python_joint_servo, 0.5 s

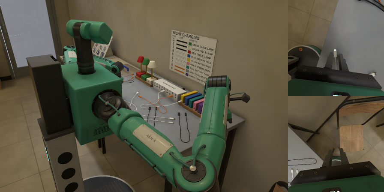R joints 122 90 -101 125 -91 102 -112, 426 -484 217, 21 -14 -97, -57 -82 0, 25. L joints 111 81 -121 136 78 -94 154, 368 411 50, -4 26 -96, 99 15 0, 19. Torso joints 537. Base. Camera -223 -883 723, 49 74 -45, 83 -55 1
right.servo_j([2.133, 1.573, -1.757, 2.182, -1.596, 1.785, -1.954])
right.gripper.move(0.025)
left.servo_j([1.937, 1.415, -2.118, 2.374, 1.358, -1.641, 2.683])
left.gripper.move(0.019)
torso.move(0.537)
base.move(0.000, 0.000, 0.000)

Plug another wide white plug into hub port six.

left.servo_j([1.954, 1.235, -2.041, 2.298, 1.343, -1.670, 2.375])
left.gripper.move(0.022)
